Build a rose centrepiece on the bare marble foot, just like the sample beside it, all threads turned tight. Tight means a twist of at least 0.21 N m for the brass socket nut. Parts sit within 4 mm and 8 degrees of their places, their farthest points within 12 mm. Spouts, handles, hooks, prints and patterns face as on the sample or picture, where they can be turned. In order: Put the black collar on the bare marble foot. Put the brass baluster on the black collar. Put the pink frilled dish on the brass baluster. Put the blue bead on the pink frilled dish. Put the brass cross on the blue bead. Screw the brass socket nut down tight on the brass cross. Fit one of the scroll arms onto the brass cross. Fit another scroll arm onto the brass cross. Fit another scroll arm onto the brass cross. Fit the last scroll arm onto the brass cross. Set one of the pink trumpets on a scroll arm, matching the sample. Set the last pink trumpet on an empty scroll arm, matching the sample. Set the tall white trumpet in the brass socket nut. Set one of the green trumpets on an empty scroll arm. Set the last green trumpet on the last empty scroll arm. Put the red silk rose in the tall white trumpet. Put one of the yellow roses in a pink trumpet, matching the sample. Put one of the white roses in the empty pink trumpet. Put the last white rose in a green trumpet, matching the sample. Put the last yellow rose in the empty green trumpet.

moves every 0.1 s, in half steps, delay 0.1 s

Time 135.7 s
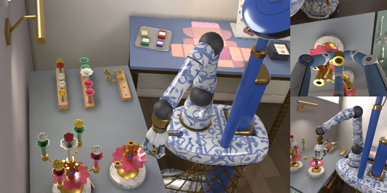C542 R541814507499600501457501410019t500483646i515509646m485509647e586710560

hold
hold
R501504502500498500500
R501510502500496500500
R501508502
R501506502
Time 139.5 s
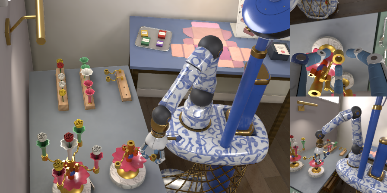C542 R541821507499600501458500409040t500472646i524514646m476514647e585711556

hold
R500486500
R501470502
R498464507
R495466515
R489476536500504500500
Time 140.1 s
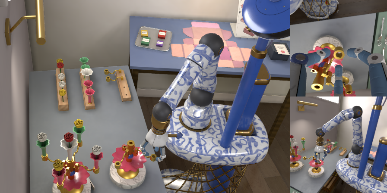C542 R541815508499600501458500409040t500472646i524514646m476514647e586709561

R483486557500510500500
R474496577500520500500
R467504594501530502500
R466510602501538502500
R468514601500544500500
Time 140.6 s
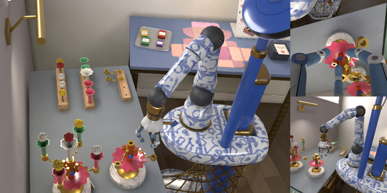C542 R534813527499600500442499418040t500472646i524514646m476514647e588708573

R467516599500546500500
R468518601501548502500
R468520601501548502500
R467520599501546502500
R465520601501546502500
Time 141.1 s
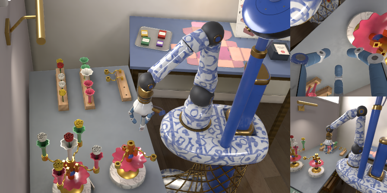C542 R524819557499600500411499455040t500472646i524514646m476514647e588708577

R466520602500548500500
R465520604500548500500
R465520601501546502500
R465522601501546502500e444512469
R465522601501548502500e433518468
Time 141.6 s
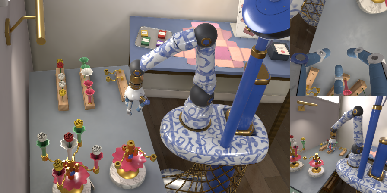C542 R516824582499600499400499493040t500472646i524514646m476514647e577710571

R464520599501548502500e427522479
R465520601500546503500e421528491
R466520602500546503500e419532503
R466520602501548502500
R465522601501546502500
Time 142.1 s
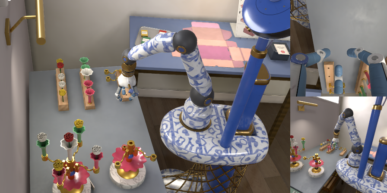C542 R506829610498600499407498538040t500472646i524514646m476514647e555718570

R465522601500546503500
R465520601498548501500
R467520599498546501500
R467522599500546503500
R467524599500548503500
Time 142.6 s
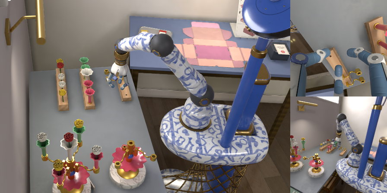C542 R497835638497600499433499574040t500472646i524514646m476514647e536732582

R465524598500546500500e447568555
R465526598500546500500e453574561
R465530595500540503500e465572567
R467534591500532503500
R471536574500522503500
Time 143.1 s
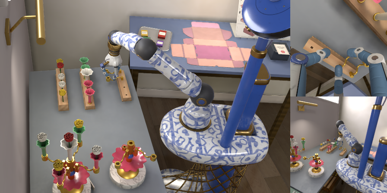C542 R487844667497600499470500596040t500472646i524514646m476514647e524752600

R479536555501512502500
R486532533
R492526515503502503500
R495514504
hold
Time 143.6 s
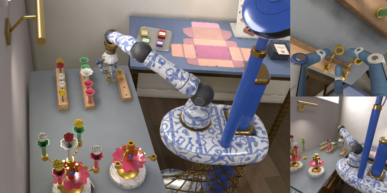C542 R483851676496600500477499597040t500472646i524514646m476514647e522761608

R499500498
hold
hold
R500508500
R500518500
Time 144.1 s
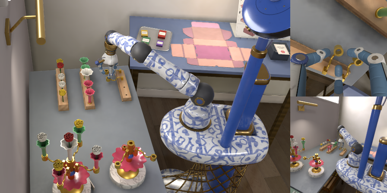C542 R483852676496600500476499597040t500472646i524514646m476514647e522761608

R499528498
R499534498
R500532500
R500524500
R500512500
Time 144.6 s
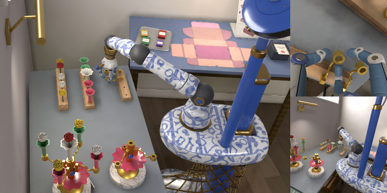C542 R483860676496600500476499597040t500472646i524514646m476514647e521765609

hold
hold
Rt500504500i496497500m504498500
hold
Rt500504500m504498500
Rt500504500i496498500m504497500
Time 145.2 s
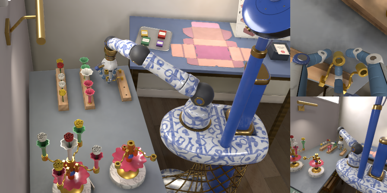C542 R483860676496600500476499597032t500476646i521512646m479512647e521766610

Rt500504500i496498500m504497500
Rt500504500i496498500m504497500
Rt500504500i496498500m505498500
Rt500504500i496498500m505498500
Rt500504500i500499500m501500499
Rt500505497i492495496m509495495
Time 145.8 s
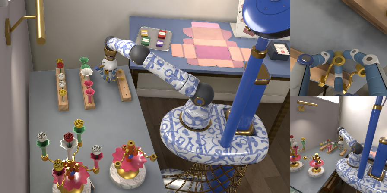C542 R483860676496600500476499597022t500481647i516510647m483510648e521766610

Rt500512494i484490491m517490490
Rt500517491i477487485m524486485
R501498502499500498500i478488486
R503494500499500496500
R504492502502500496500m522488486
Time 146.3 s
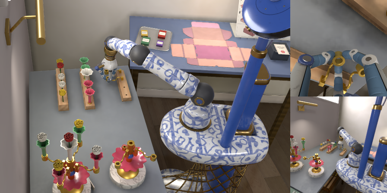C542 R483860676497600500476500597018t500483646i515508646m484508646e521766610

Ri479489487
Rt500513493i482491490m520490489
Rt500511495i486493493m516492492
hold
R500492500i485493492m517492491
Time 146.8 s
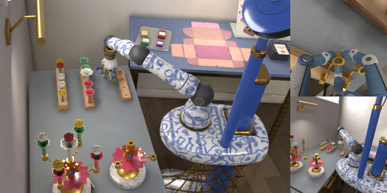C542 R483859676498600500476499597019t500483646i515508646m484508646e521766609

R500480500m517491491
R502466499
R500458497
R498454486499500498500t500511494m518491489
R497456469t500513493i482491490m521490488e498474467
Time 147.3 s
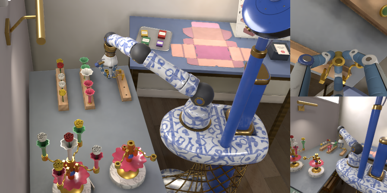C542 R484852675498600500476499597019t500483646i515509646m484508647e522760607

R491458447500504500500t500515492i480489488m523488486
R489460425500508500500t500516492i479489487m523488485
R490462411499512498500
R489466404499514498500t500515492
R487468401499514498500
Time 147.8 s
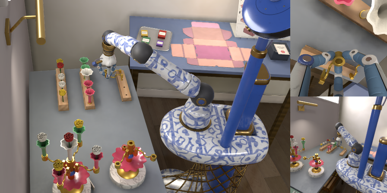C542 R481840654498600500485500599018t500483645i515509645m484508646e523749589

R488470400499514498500e512468419
R488474400499516498500
R488476400499516498500
R491476400500516500500
R495476399500514500500
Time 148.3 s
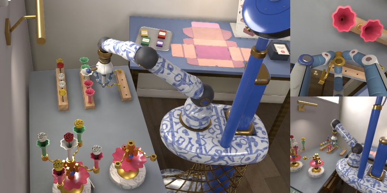C542 R478833627498600500499500600018t500483645i514509645m484508646e529740569

R498474399499514498500e530480430
R499474401499516498500
R501476399499516498500
R504476400499514498500
R508476398499514498500
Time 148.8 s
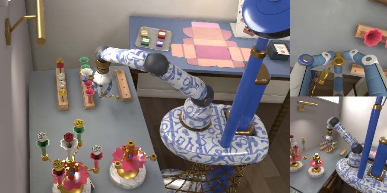C542 R478827601498600500512500599018t500483645i514509645m484508646e539734551

R511476402499514498500e544488444
R513474402500516500500e547492444
R515474400500516500500
R518476401499514498500m524489485
R519476402499514498500
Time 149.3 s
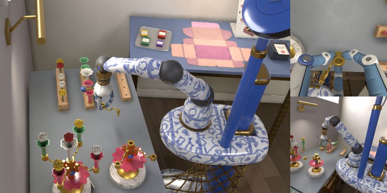C542 R482820574498600501527500596018t500483645i514509645m484508646e553731537

R522476402499516498500
R523478401499516498500e549500458
R522480402499514498500e547506460
R522480402499512498500
R518484411500508500500
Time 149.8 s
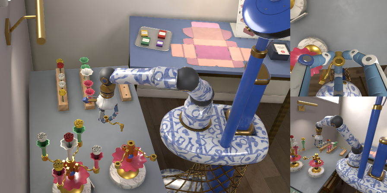C542 R488814547499600501540500592018t500483645i515509645m484509646e567731526

R516490426500506500500
R511500448
R506508474
R502510490
hold
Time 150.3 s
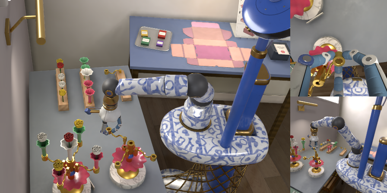C542 R491813532499600501543500590018t500483645i515509645m484509646e571732523

hold
hold
R498504501
R497508500503500500500
R497508500504500502500
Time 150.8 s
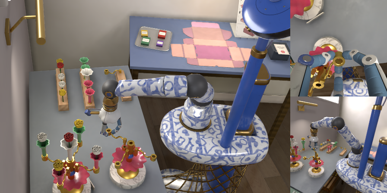C542 R491815532499600502543499590018t500483645i515509645m484509646e571733522

R500506500
R501504502
R500504500
R500504500
R501502502i479490488
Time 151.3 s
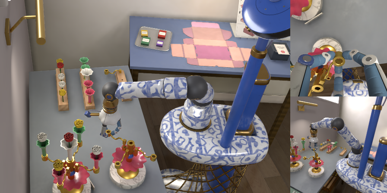C542 R491816532498600502543499590018t500483645i515509645m484509646e571734521

R500502500
hold
R500502500
R501504502
R503506500
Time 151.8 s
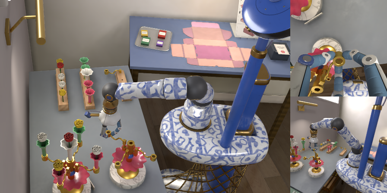C542 R491817532498600502543499590018t500484645i515509646m484509646e571734521

R502504499
R500502500
hold
hold
hold
R500506500501500502500
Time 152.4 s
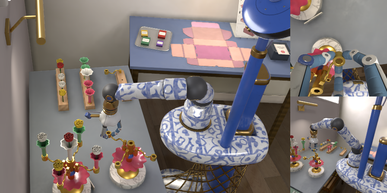C542 R491818532498600502543499590018t500484645i515509646m484509646e571734521

R500512500503500503500
R500514500
R500512500
R498506501
R498502501501500502500
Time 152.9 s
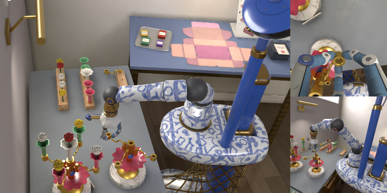C542 R491821532497600504543498590018t500484645i515509646m484509646e571735520

hold
hold
Rt500511495i483493491m519491490
Rt500504498i494497497m507497497
Rt500499500i501500500m499500500
Rt500499500i501501500m499501500
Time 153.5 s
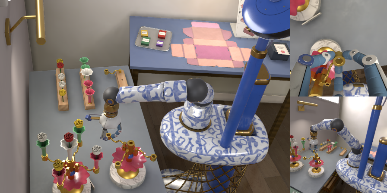C542 R491821532497600504543498590021t500482645i516509646m483509647e571735520

Rt500498500i501501500m499501500
Rt500498500i502501500m499501500
Rt500494500i505503500m495503500
Rt500492500i507503500m493504499
Rt500494501m495503500
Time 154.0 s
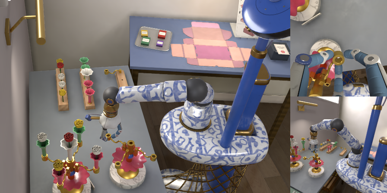C542 R491821532496600504543498590034t500475646i521512646m477513646e571735520

Rt500496501i504502500m497502500
hold
hold
R502488499
R502476499
R502464499e507494502
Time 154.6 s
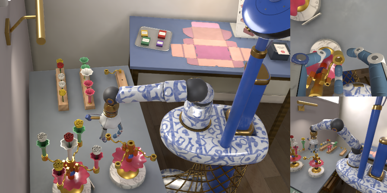C542 R491819532496600504543498590039t500473647i524514646m476514647e572734520

R500454500
R500446500
R500442500
R500454500
R500468500
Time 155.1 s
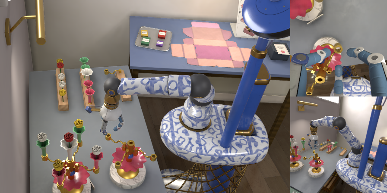C542 R491806532496600504543498590039t500473647i524514646m476514647e574731523

R500486500
R500496500
hold
hold
B500499500
B501492500
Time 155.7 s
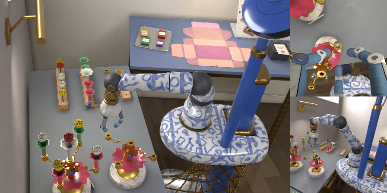C542 R491803532496600504543498590039t500473647i524514646m476514647e574730524

B503480500
B506466500
B508455500
B509447500
B509442500
